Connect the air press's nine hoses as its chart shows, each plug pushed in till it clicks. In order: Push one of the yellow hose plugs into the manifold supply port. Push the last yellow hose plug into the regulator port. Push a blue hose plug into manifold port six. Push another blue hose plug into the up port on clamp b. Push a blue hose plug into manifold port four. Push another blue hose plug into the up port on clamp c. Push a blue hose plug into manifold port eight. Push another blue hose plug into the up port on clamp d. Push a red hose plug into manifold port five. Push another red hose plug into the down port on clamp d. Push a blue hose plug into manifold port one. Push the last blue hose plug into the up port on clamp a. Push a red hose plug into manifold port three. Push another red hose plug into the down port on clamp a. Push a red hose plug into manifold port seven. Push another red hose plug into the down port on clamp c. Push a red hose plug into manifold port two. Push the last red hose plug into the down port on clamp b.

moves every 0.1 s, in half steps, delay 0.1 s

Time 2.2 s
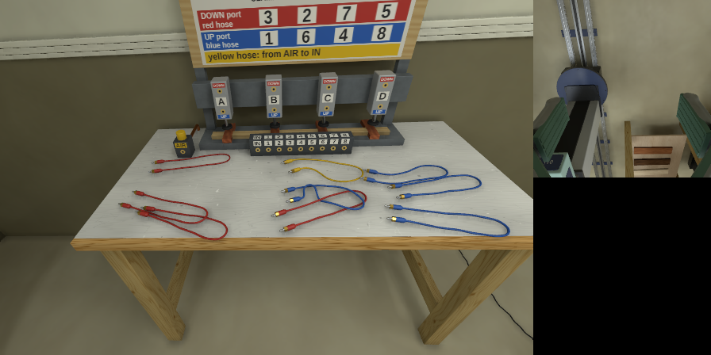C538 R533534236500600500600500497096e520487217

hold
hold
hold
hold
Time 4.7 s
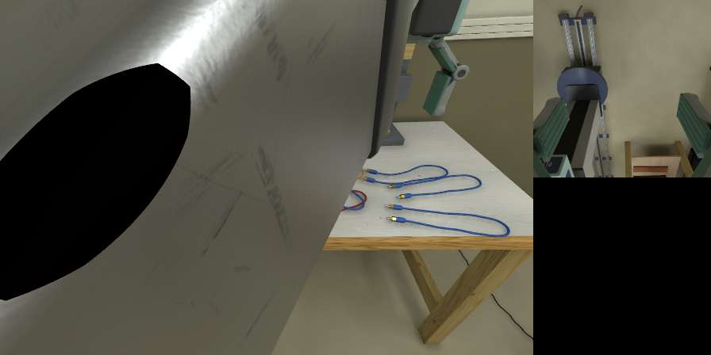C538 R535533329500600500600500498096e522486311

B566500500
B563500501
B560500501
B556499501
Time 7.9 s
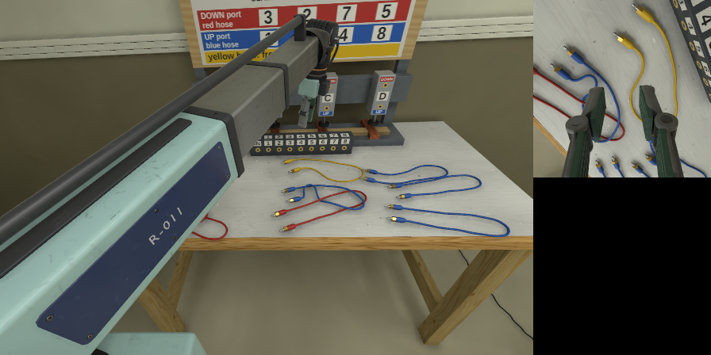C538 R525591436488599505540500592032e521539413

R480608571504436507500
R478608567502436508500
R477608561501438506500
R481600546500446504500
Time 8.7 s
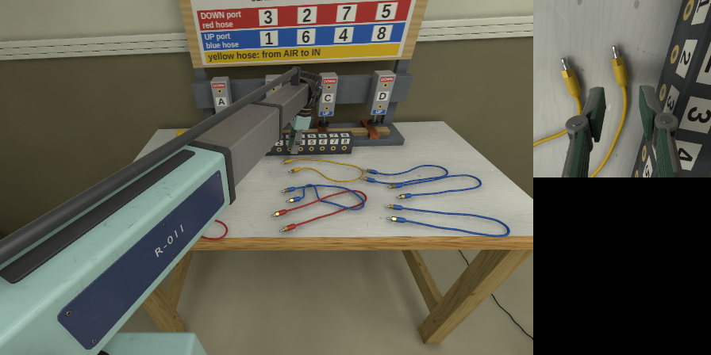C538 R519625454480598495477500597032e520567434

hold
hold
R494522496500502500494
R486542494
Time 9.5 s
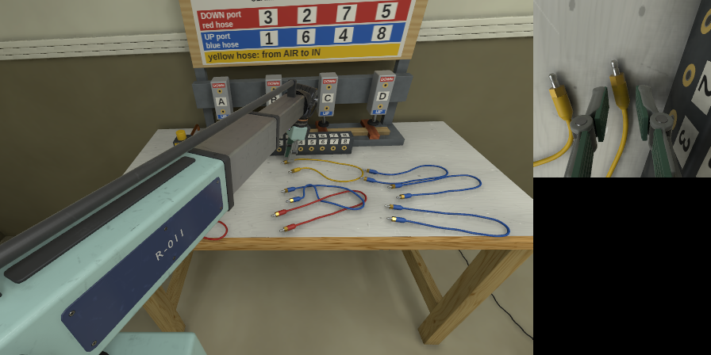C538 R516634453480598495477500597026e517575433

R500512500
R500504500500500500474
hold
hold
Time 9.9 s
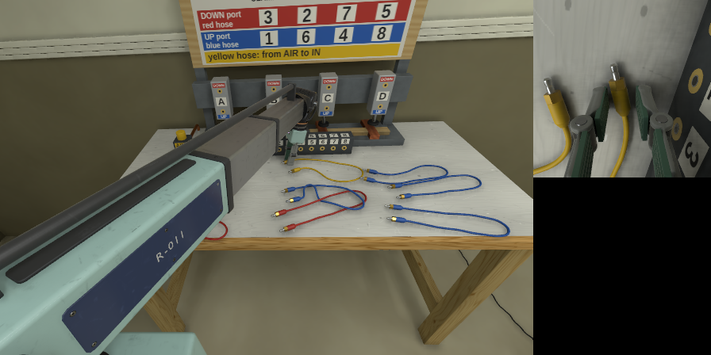C538 R516635453480598495477500597026e517576433

hold
hold
hold
hold
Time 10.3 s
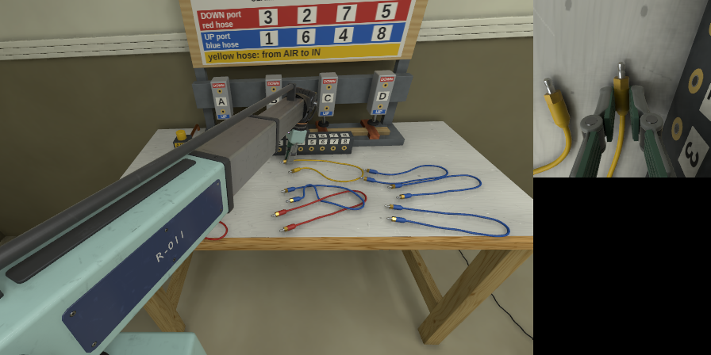C538 R516635452480598495477500597013e517576433

hold
R500478500500512500500
R498456501500524500500
R495442498500542500500
R491444496500556500500
R484448495502568499500
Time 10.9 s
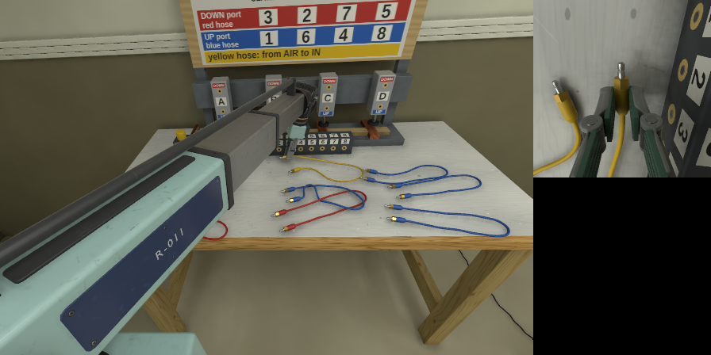C538 R515628452479598498495500600013e517568430

R475454490501572502500
R466462486501572502500
R461470484500570500500
R455480482500570500500
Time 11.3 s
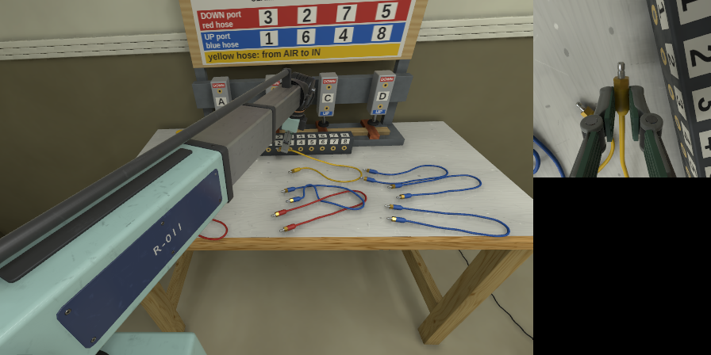C538 R511621451480598507533500594013e513563424

R452486480500572500500
R449494479500572500500
R451498478500572500500
R448504481500572500500
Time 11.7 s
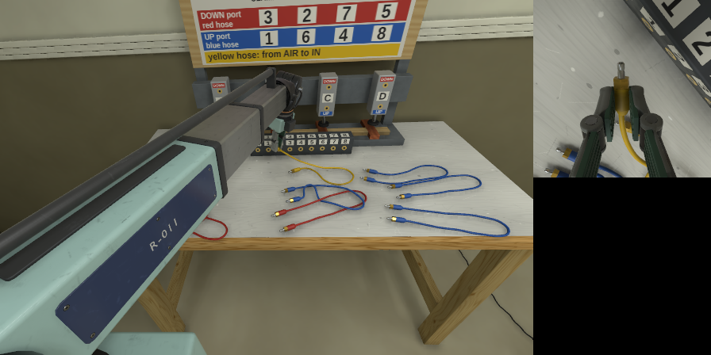C538 R503618447486598515571500570013e502560416

R450506485500572500500
R450512490500570500500
R451518496501570502500
R454528510501564502500
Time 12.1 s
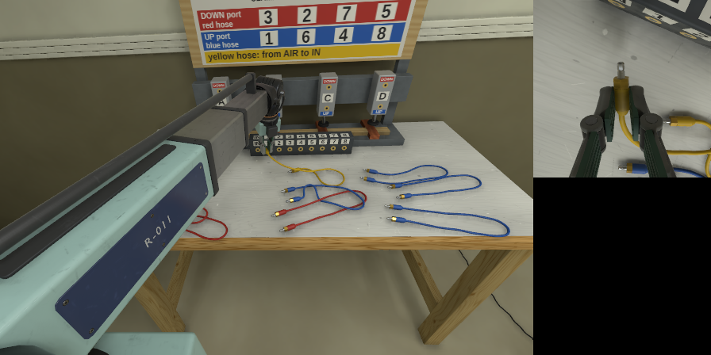C538 R493619444495598520596500527013e487562409

R459536525500554500500
R473546545500534500500
R487550554
R497538542
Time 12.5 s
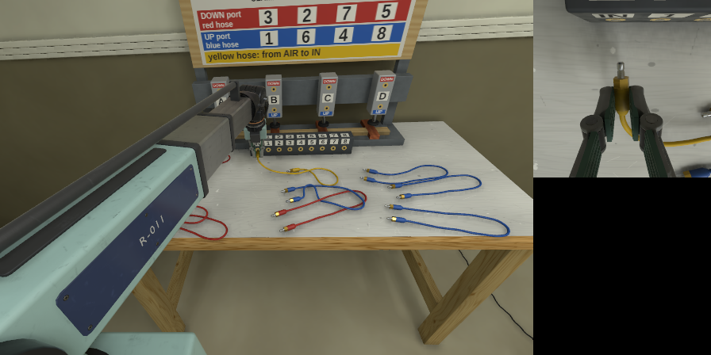C538 R486626449501598521600500498013e480569415

hold
hold
hold
R500500500
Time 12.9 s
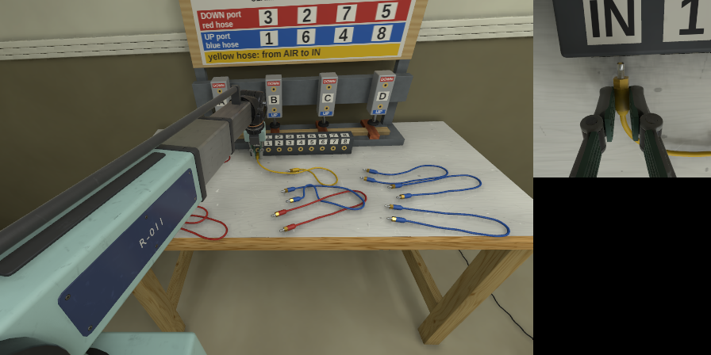C538 R486630454501598521600500497013e480571417

R499500503
R498502510496500500500
R498502519491500500500
R498502523
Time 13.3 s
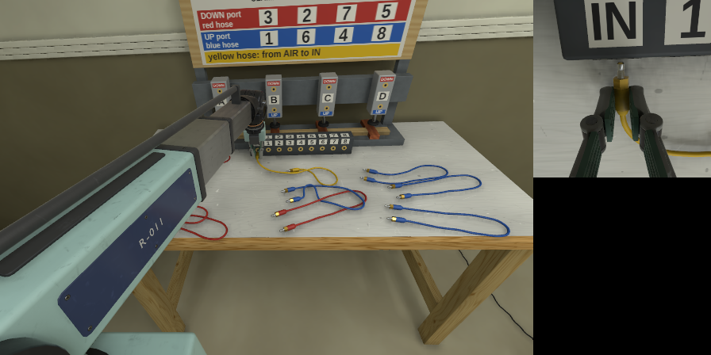C538 R486630455501598519600500497013e480571420

R499502525
R500500522
R501500529
R501504533
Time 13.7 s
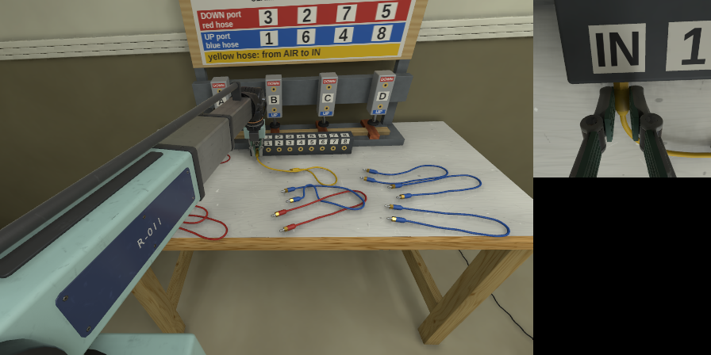C538 R486630458501599517600500497013e480571425

R502504530
R501504529
hold
R500504513
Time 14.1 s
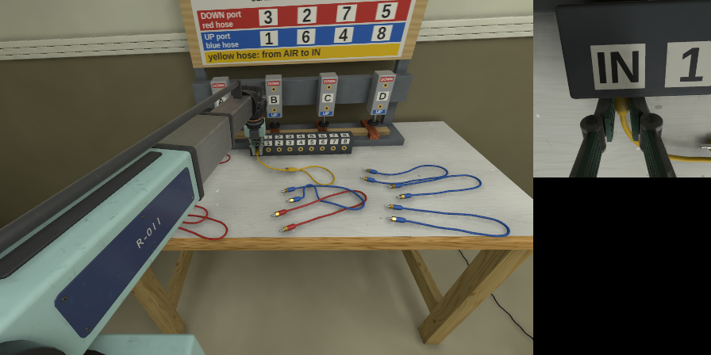C538 R486630460500599516600500497013e480571427

R501504506
R500504504
hold
hold
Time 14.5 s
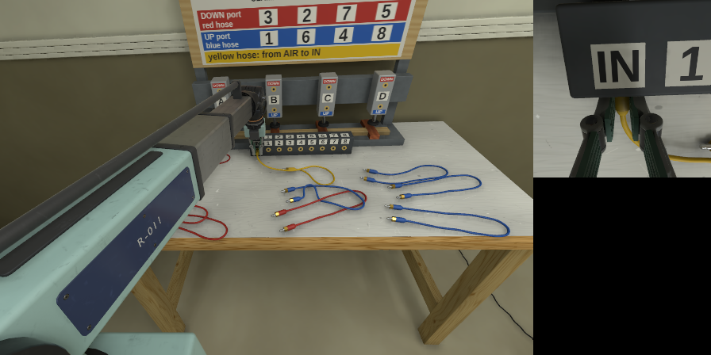C538 R486630460501599517600500497013e480571426

R500504504
R501504502500500500514
hold
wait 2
R499494498
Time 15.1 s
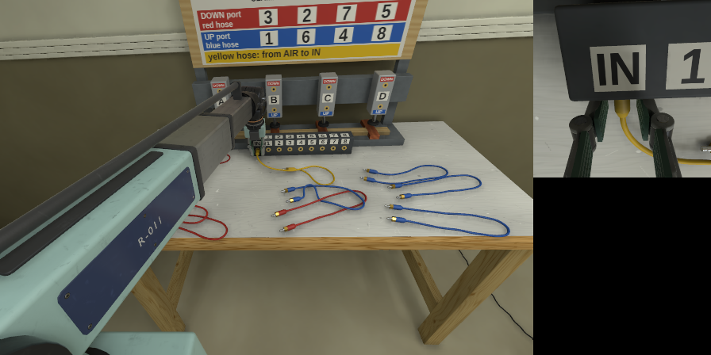C538 R486630460501599517600500497027e480571426

R502474495501496502500
R507450487503488501505
R521440480504470500500
R534446474504454500500
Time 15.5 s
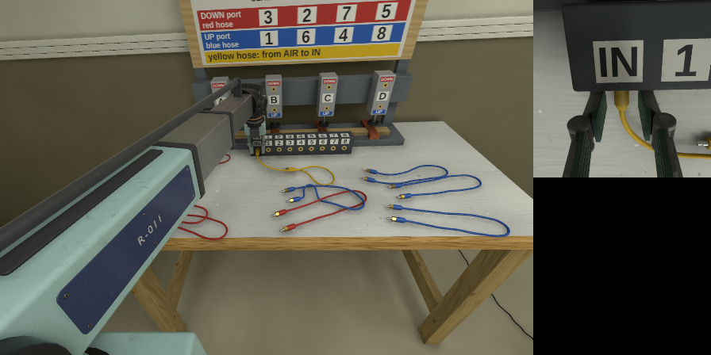C538 R486626459500598517600500500032e480567425

R547462469505440502500
R556476469507432501500
R564490467508430503500
R567496468506428504500
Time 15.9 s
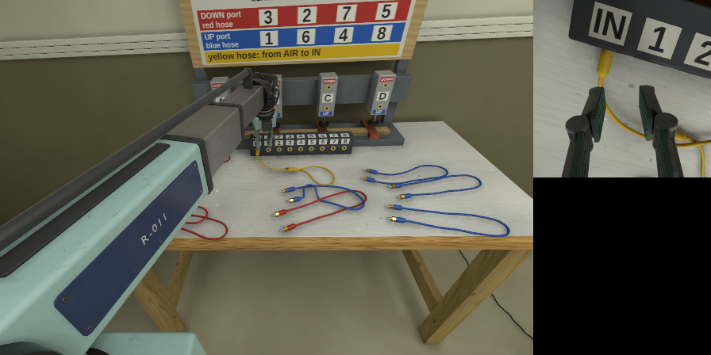C538 R495618453492598520592500538032e494561418

R567502468506428504500
R567504468504428504500
R566506467505430506500
R566508467505430506500
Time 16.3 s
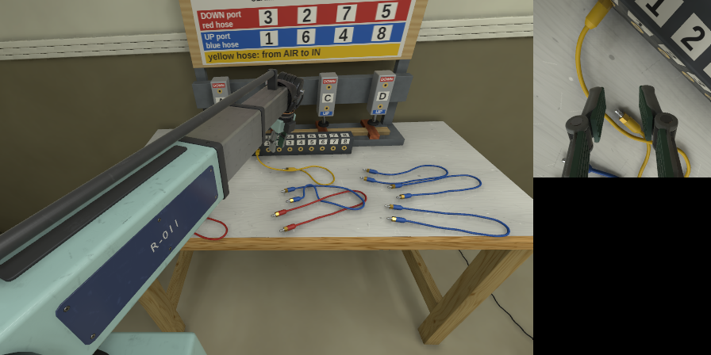C538 R506618448482597518570500571032e506561415

R566514467504428507500
R561520469503430505500
R545532475501436506500
R527540482500446504500
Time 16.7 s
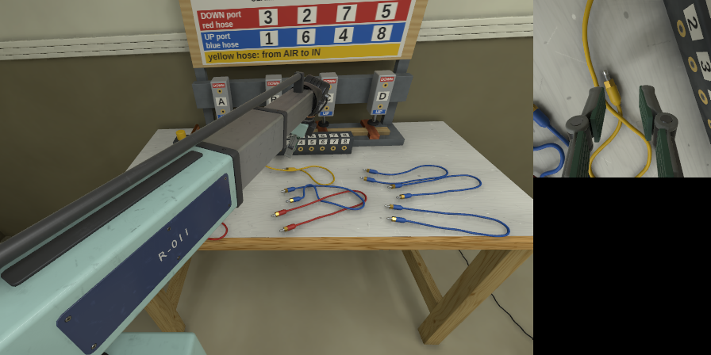C538 R519621441471595509528500596032e525565415

R509532491502466504500
hold
R499504498500496500500
hold
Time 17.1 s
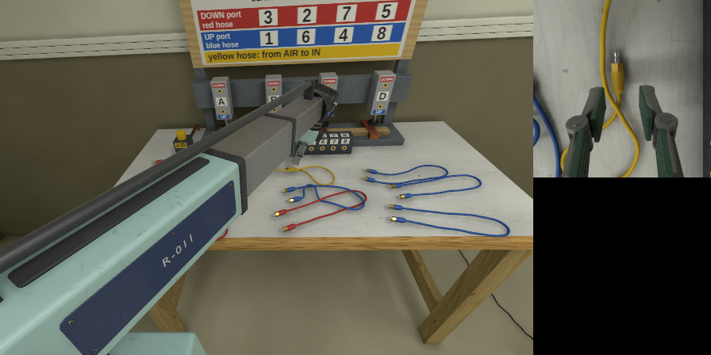C538 R521626440467594503509499600032e528569416

R500500500
R500502500500502500492
R495516498500504500500
R487530497500504500500
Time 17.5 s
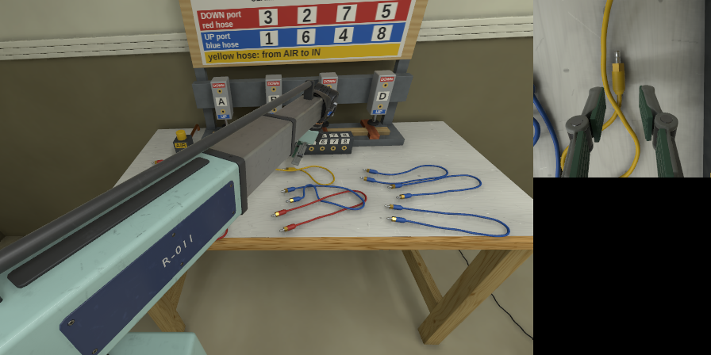C538 R521626440467594503509500600032e527570416

R485538497500504500500
R487534497
R495526498
R498518501
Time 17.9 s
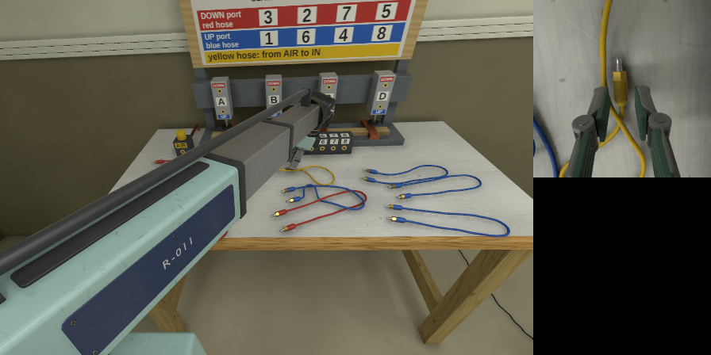C538 R519632439467594504511500599024e525575415

R500510500
R500504500500500500476
hold
hold
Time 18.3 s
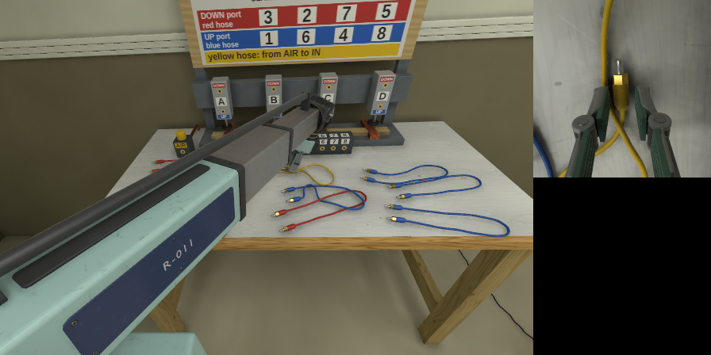C538 R519634439467594504511500599023e525576415

hold
hold
hold
hold
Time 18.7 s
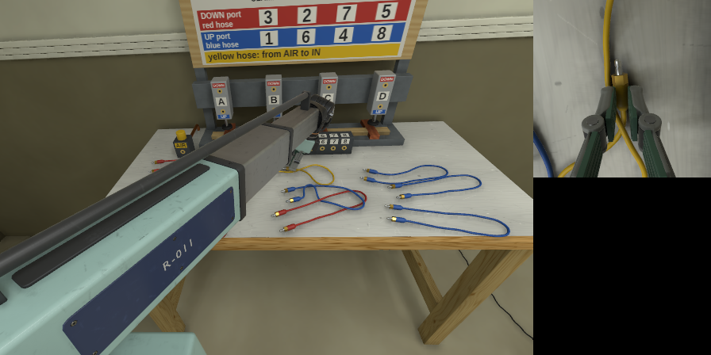C538 R519634439467594504511500599011e525576415

hold
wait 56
R500504500499500498514
hold
hold
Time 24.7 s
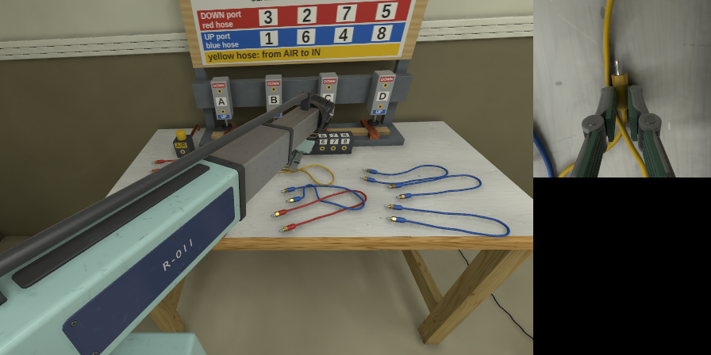C538 R519634439468595504511500599011e525576415

hold
hold
hold
hold
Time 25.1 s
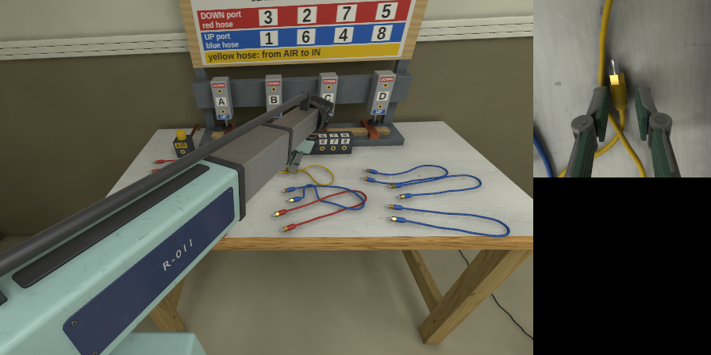C538 R519634439468595504511500599025e525576415

hold
R496498500500494500500
R491496500500490500500
R488498499500490500500
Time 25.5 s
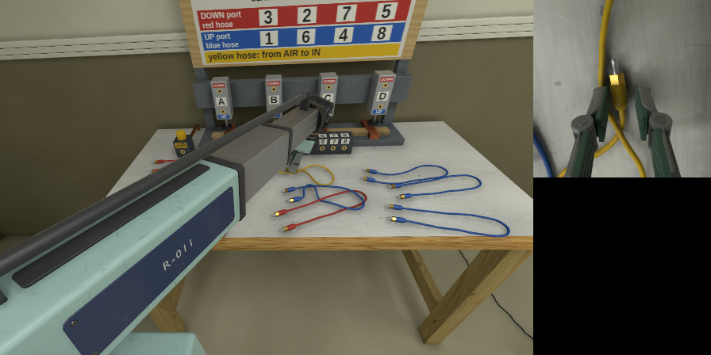C538 R518634439468595503509500600025e524576416

R490502498
R495504498
R497504499
R498502501500500500475
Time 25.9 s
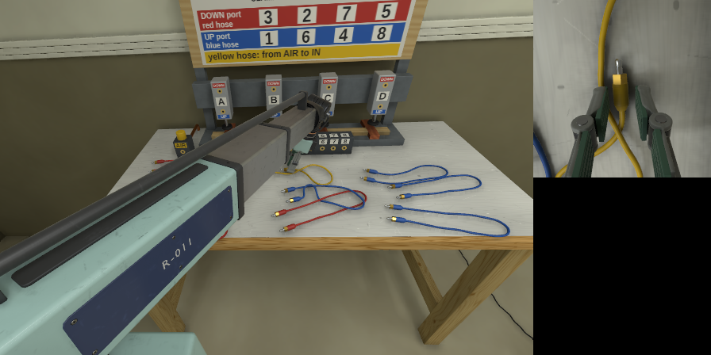C538 R517634439468595502506500600025e523576416

R500502500
hold
hold
hold
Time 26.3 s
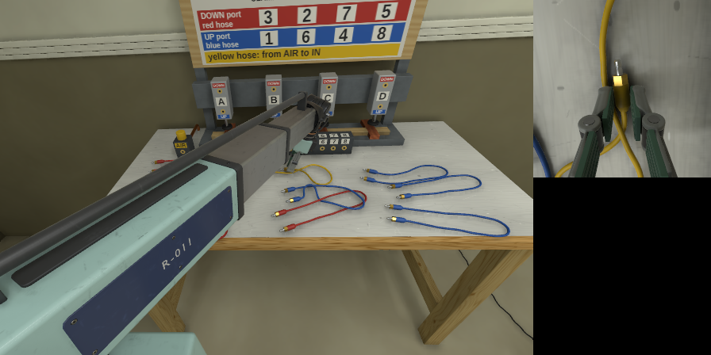C538 R517634439468595502506500600014e523577416

hold
hold
hold
R498470501500506500500
R489438501500514500500
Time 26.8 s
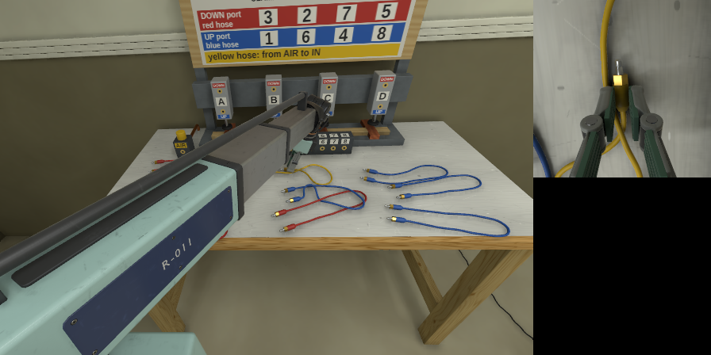C538 R517633439468595502507500600013e523576416

R458412501500530500500
R420410500500546500500
R382434501500556500500
R357466501501560502500
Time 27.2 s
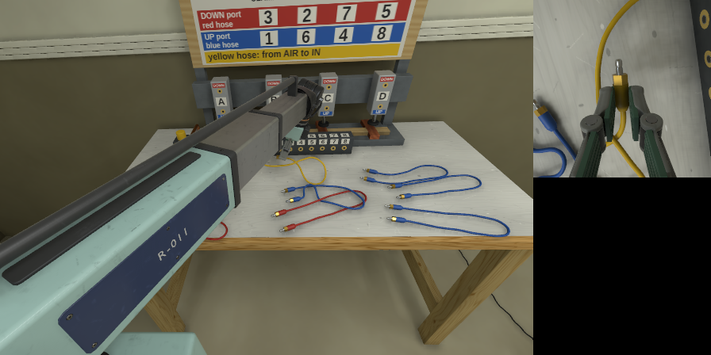C538 R504618439470595510531500595013e511562411

R346490502501560502500
R344500503501560502500
R343502501500560500500
R343502501500560500500
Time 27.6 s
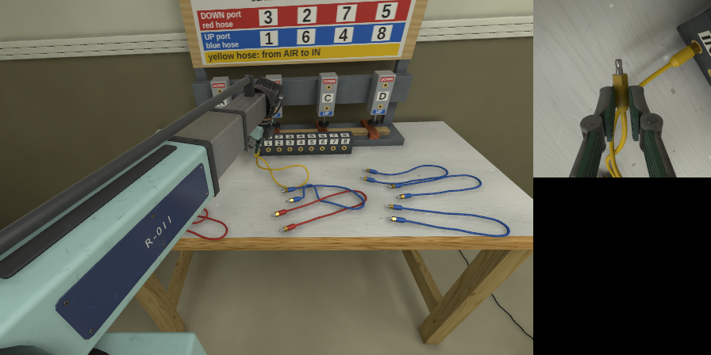C538 R476617440476595520564500577013e483561404

R343500501501562502500
R343500501501562502500
R343502501501562502500
R343502501500560500500
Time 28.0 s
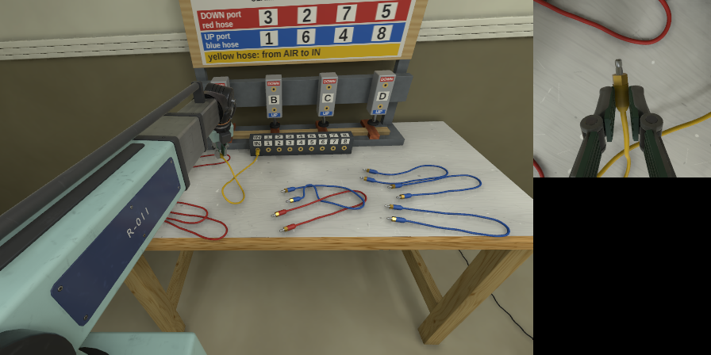C538 R451617440484595527586500551013e461561400

R344502503501560502500
R347506508501560502500
R361524530501556502500
R381544553500548500500
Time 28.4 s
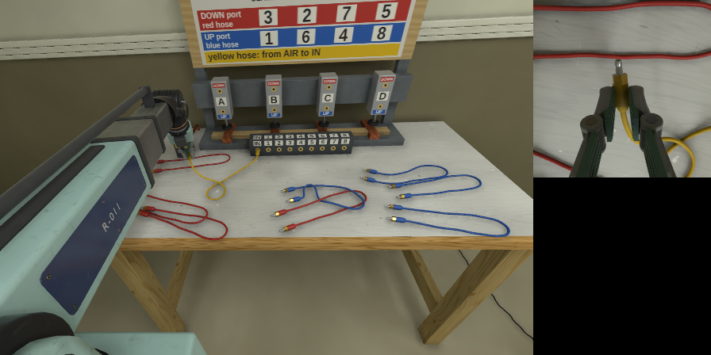C538 R423618441495595532599499516013e432562398

R423558570498532501500
R463556568499516503500
R490538546501506502500
hold
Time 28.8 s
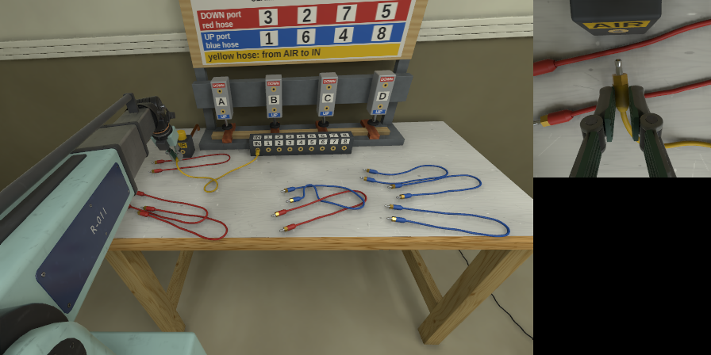C538 R410628452501595532600500497013e414569409

R500504504
hold
hold
R503500510
R505498518
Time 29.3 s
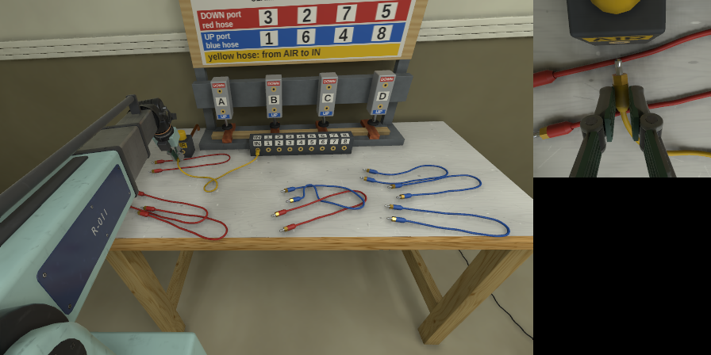C538 R410629454501595532600500497013e414572412

R504498525
R501500524
R501500524
R501500524
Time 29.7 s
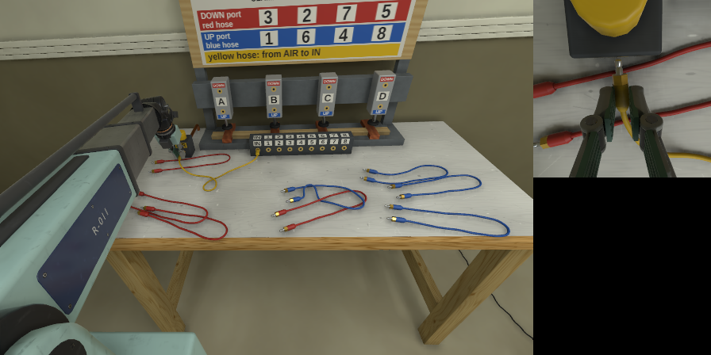C538 R411629458501595532600500497013e414571415

R500498527
R501500529
hold
hold
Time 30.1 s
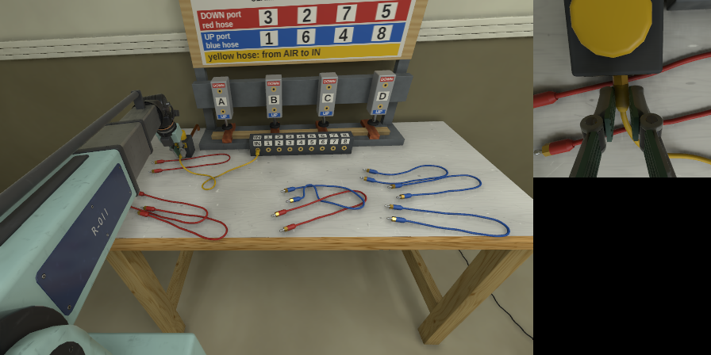C538 R411629461501595530600500497013e414571420

R501500506
R501500497
hold
R501500497
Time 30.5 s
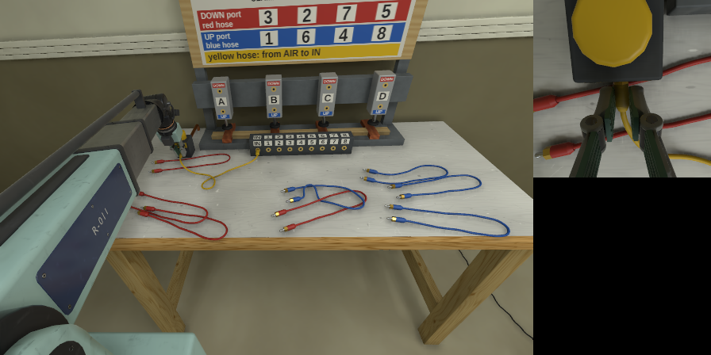C538 R411629461501595531600500497013e414571419

hold
hold
R501500497500500500514
hold
hold
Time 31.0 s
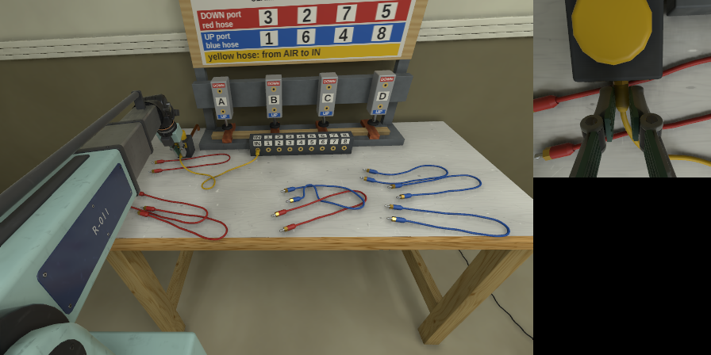C538 R411629461501595532600500497013e414571418

hold
hold
hold
R502486495500498500500
R505460484500494500500
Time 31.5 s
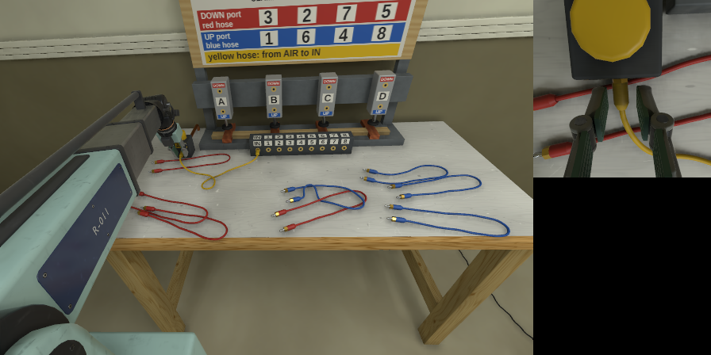C538 R411629461501595532600500497027e414571418

R528438468500480500505
R565434451500462500500
R603450441500446500500
R628472439500438500500
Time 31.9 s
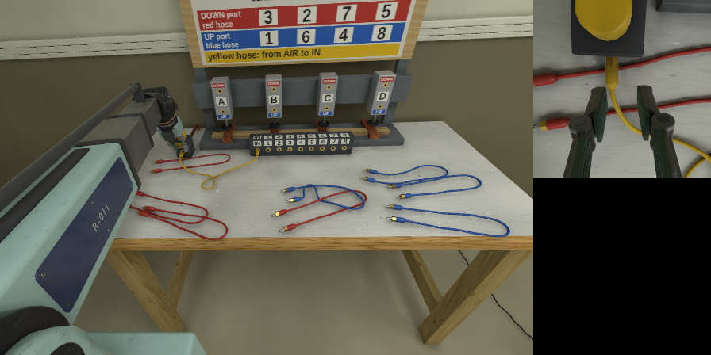C538 R418619454496595532599500513032e426562410

R639492443500434500500
R642502444500432500500
R645504445500432500500
R644504443500432500500
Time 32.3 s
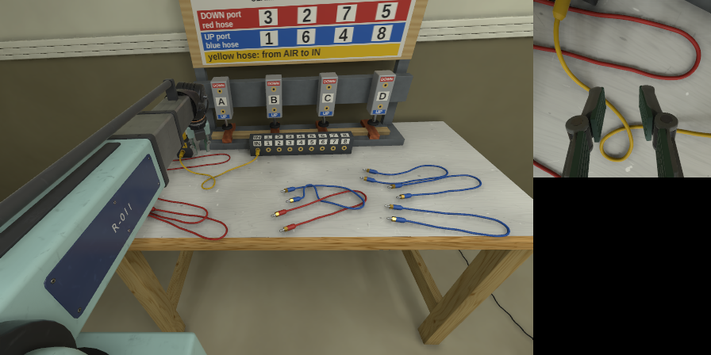C538 R443617444483595527586500551032e454561402

R644504443500432500500
R644504443500432500500
R645504445500432500500
R645504445499432498500
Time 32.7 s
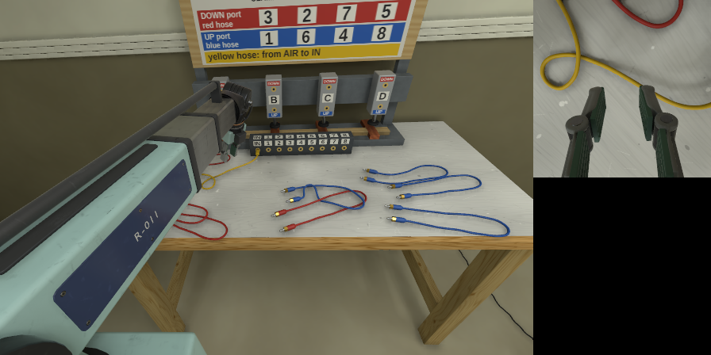C538 R469617433473595518557500582032e482562398

R644504443499430498500
R644504443499430498500
R645506442500432500500
R645510442500432500500
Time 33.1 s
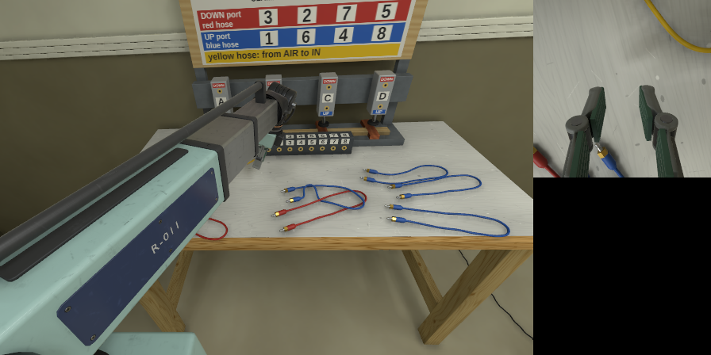C538 R496618423468594506517500599032e507562397

R624522448500438500500
R590540457499450498500
R553544471499466498500
R523530484
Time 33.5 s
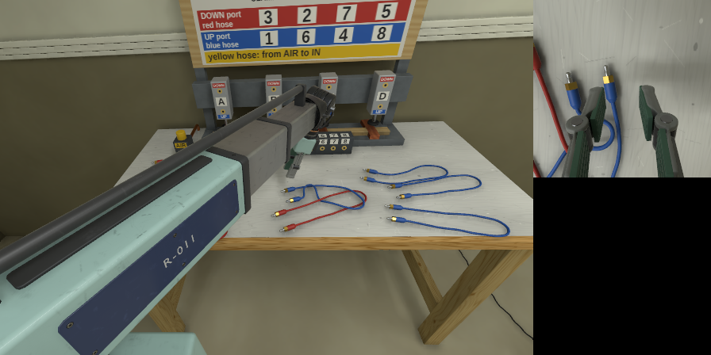C538 R516623414467594494481500598032e523567396

hold
hold
hold
R490520498499498498500
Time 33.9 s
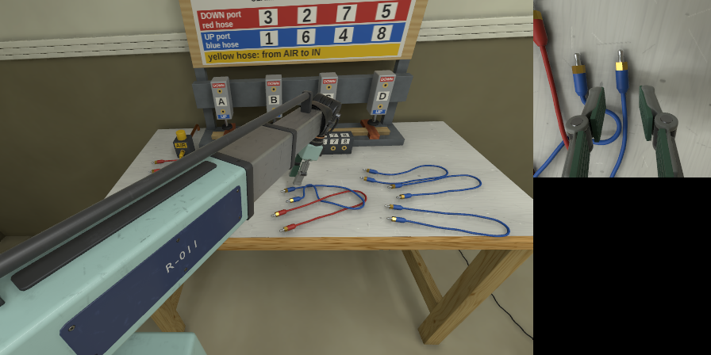C538 R518625412468594492477500597032e523569395

R482538496499496498500
R479548495500496500500
R485542497500496500500
R493532499
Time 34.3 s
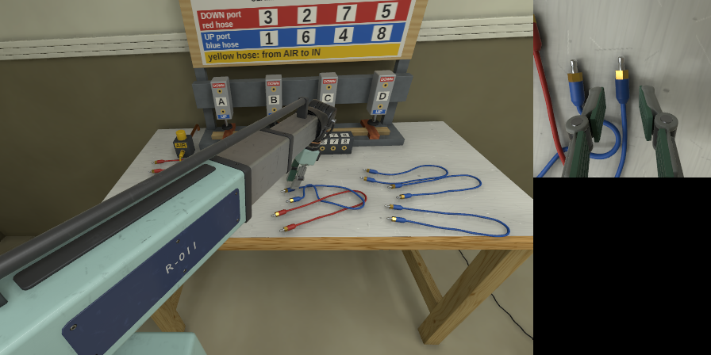C538 R516631412469595491475500597032e521573395

R496520500
hold
R500504500500500500468
hold
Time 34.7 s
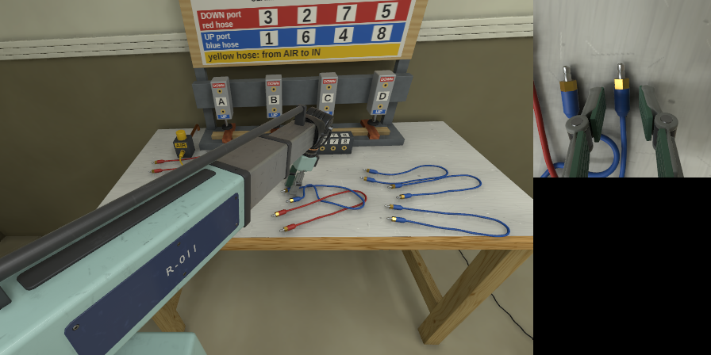C538 R515635412469595491474500597032e520577395

hold
hold
hold
hold
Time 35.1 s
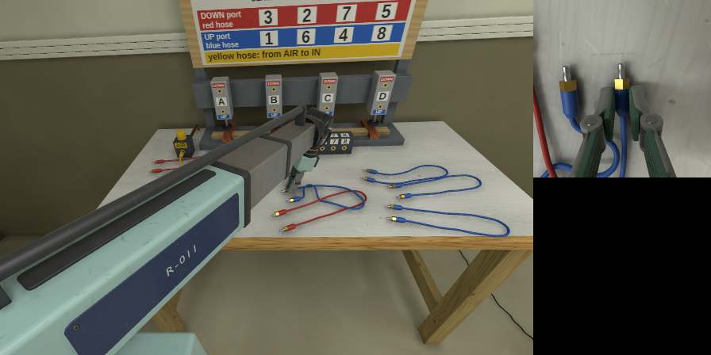C538 R515635412469595491474500597013e520577395

R500474500500512500500
R501450502500524500500
R505434506502544499500
R513434513500558500500
